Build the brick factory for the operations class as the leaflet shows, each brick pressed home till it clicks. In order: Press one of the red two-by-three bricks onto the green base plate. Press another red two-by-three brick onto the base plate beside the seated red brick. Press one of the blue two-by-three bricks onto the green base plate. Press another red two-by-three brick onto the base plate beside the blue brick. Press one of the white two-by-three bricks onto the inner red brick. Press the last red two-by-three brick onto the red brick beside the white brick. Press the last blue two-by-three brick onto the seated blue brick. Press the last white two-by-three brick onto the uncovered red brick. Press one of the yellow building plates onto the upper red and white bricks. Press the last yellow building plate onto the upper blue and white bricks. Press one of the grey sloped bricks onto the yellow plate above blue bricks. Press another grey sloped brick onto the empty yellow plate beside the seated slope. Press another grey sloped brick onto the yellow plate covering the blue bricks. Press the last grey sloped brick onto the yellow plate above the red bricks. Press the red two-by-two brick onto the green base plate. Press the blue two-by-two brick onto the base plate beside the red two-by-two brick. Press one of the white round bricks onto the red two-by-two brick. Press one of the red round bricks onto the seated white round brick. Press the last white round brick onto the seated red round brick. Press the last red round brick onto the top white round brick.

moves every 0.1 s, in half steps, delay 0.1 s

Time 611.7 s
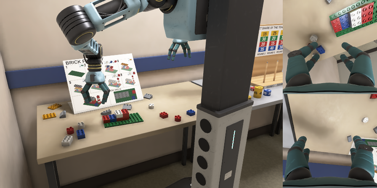C521 R556568575500600500416500445112t519434631i519566631m481566631r481434631e632522576 L448599482500599484600499498058t518537631i519462631m481463631r481537631e453513422

L481512475497396501500
L481512475498396499500
L480514472498396499500
L479516470498398499500
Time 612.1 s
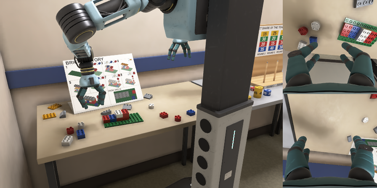C521 R556568575500600500416500445112t519434631i519566631m481566631r481434631e632522576 L444601478511598486581499559058t518537631i519462631m481463631r481537631e454512420

L478520465498398499500
L479526461500398500500
L480532459500400500500e497470491
L481538458500406500500
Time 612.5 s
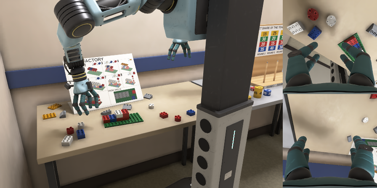C521 R556568575500600500416500445112t519434631i519566631m481566631r481434631e632522576 L441605472518598495530500595058t518537631i519462631m481463631r481537631e454507418

L482542454500414500500
L486546455500428500500
L491546457500442500500
L496542467500458500500
